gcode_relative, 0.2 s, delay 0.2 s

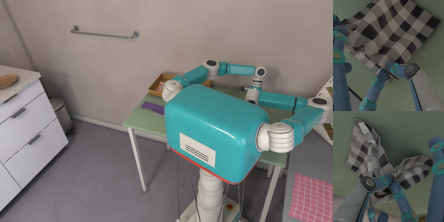R 363 -23 102, 32 10 -94, -4 100 9, 0, tips 0 -3 123, 75 0 122, 0 8 124, -75 0 122. L 475 17 104, -37 -13 -92, -9 99 -11, 0, tips 0 6 123, 75 0 122, 0 -7 123, -76 0 122. Base. Camera -736 -462 1095, 55 56 -62, 66 -75 -9

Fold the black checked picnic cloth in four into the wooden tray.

T1 G91 G1 X-0.4 Y-0.5 Z12.8 A-0.3 B1.2 C0.0 S0.0
T2 G91 G1 X0.2 Y0.6 Z12.5 A0.5 B-1.4 C0.4 S0.0
